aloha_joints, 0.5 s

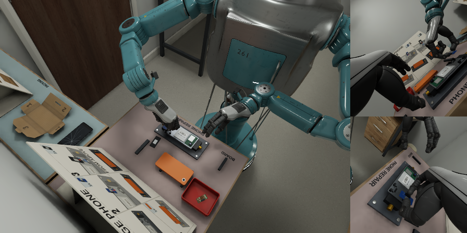R joints 59 50 -55 101 91 -69 -43, 469 -184 42, 0 -1 -100, 14 99 -1, 4, tips 18 33 106, 18 60 108, 7 44 65. L joints 72 26 -110 129 -28 -84 96, 430 -22 80, 61 -30 -73, -66 32 -68, 72, tips 15 -3 124, 21 -90 125, 4 -90 126. Torso joints 286. Base. Camera 858 45 739, -52 -26 -81, -48 88 2
[1.263, 0.448, -1.912, 2.260, -0.495, -1.459, 1.675, 0.75, 0.015, -0.003, 0.124, 0.021, -0.090, 0.125, 0.004, -0.090, 0.126, 1.036, 0.867, -0.966, 1.762, 1.590, -1.210, -0.745, 0.04, 0.018, 0.033, 0.106, 0.018, 0.060, 0.108, 0.007, 0.044, 0.065, 0.286, 0.000, 0.000, 0.000]

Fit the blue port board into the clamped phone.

[1.263, 0.448, -1.912, 2.260, -0.495, -1.459, 1.675, 0.75, 0.015, -0.003, 0.124, 0.021, -0.090, 0.125, 0.004, -0.091, 0.126, 1.010, 0.859, -0.978, 1.813, 1.550, -1.176, -0.694, 0.00, 0.018, 0.034, 0.105, 0.019, 0.056, 0.106, 0.007, 0.044, 0.065, 0.286, 0.000, 0.000, 0.000]
